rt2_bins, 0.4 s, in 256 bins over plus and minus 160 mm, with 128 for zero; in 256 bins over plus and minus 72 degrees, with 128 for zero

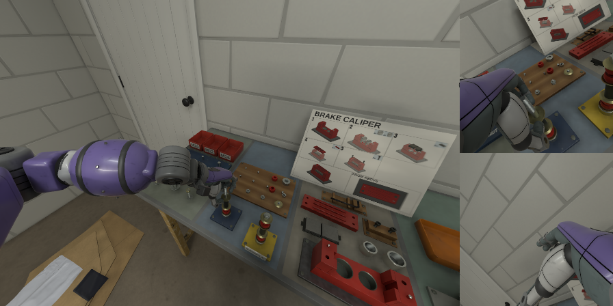R 459 -226 468, 37 92 -9, 91 -35 21, 96, tips 15 -12 123, 21 106 124, 4 106 125, -13 107 122. L 411 134 107, -6 -20 -98, -94 33 -1, 20, tips 17 -23 107, 17 -71 108, 6 -44 74, -10 -40 66. Base. Camera 141 28 523, 74 26 -63, 33 -94 0

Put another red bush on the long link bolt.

0 128 128 128 128 128 128 0 128 128 128 128 128 128 128 128 128 128 128 128 133 142 138 115 132 128 196 128 130 128 128 126 128 128 128 128 128 128 128 128 128 128
